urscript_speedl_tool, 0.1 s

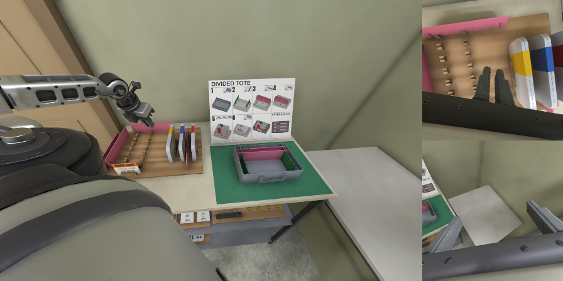R 470 -56 -52, 54 50 68, 84 -39 -38, 110. L -262 357 488, 11 92 37, 96 0 -29, 10. Base. Head 42 43. Camera 503, 0 68 73, 100 0 0

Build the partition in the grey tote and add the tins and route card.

speedl(in_tool([0.000, 0.000, 0.000, 0.00, 0.00, 0.00]), a=5) # right
rq_move(0) # right
speedl(in_tool([-0.038, -0.246, 0.025, 0.23, 0.07, -0.52]), a=5) # left
rq_move(232) # left
set_base([0.000, 0.000, 0.00])
set_head([0.00, 0.00])
